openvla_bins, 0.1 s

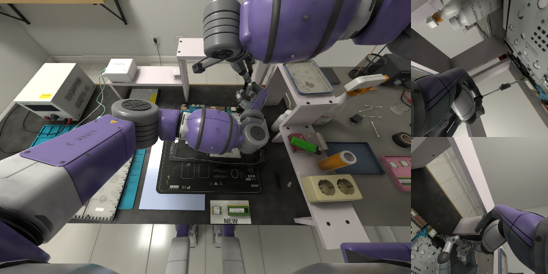R 135 -198 437, 57 40 72, 7 -90 44, 21, tips 15 29 125, 23 65 125, 6 65 125, -10 40 66. L 135 -178 500, -43 -75 50, -89 44 -12, 0, tips 17 -38 105, 19 -55 109, 7 -44 63, -10 -43 56. Base. Head 0 63. Camera 503, 0 -46 -89

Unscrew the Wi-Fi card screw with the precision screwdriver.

128 128 128 128 145 163 56 128 128 128 128 128 128 128 128 128 128 128 128 128 128 128 128 128 128 0 128 128 128 128 128 128 128 128 128 128 128 128 128 128 128 128 128
